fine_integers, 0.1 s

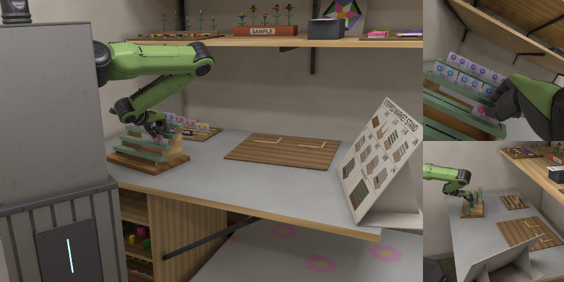R 325 -454 128, 32 -31 -89, 26 -88 40, 0, tips 20 37 125, 22 56 126, 6 34 78, -10 33 67. Base. Camera -1059 146 559, 82 -49 -30, -53 -85 -3
32451,-45372,12823,27036,4621,3862,0,2003,3725,12519,2161,5639,12553,560,3371,7826,-973,3290,6677,0,0,0

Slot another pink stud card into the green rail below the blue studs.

32352,-45133,13807,26975,4407,3698,0,2045,3711,12529,2160,5633,12553,562,3366,7823,-976,3313,6653,-3,1,2
